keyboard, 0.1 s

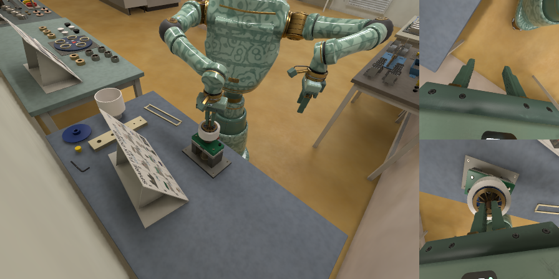R 41 557 626, 0 100 0, -97 0 25, 11. L 397 465 653, 0 100 0, 28 0 96, 56. Base. Camera 792, 5 73 69, 100 -7 0

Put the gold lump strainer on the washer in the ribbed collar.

R> f5 x10
